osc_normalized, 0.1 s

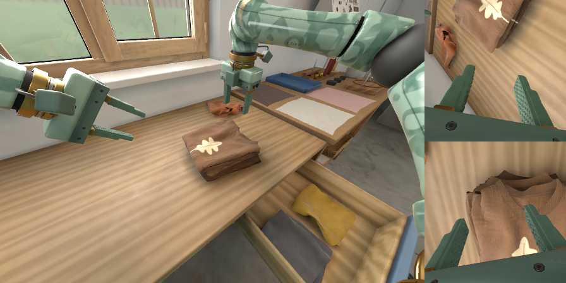R 637 -274 931, 10 -3 -99, -94 -32 -8, 71. L 584 29 961, 27 -67 -70, -26 65 -72, 50. Base. Head -23 40. Camera 265 -33 1139, 70 -30 -64, -39 -92 0

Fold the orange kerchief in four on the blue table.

[0.032, -0.037, 0.029, 0.000, -0.031, 0.057, -0.14, 0.000, 0.000, 0.000, 0.000, 0.000, 0.000, 0.09, 0.000, 0.000, 0.000, 0.000, 0.000]
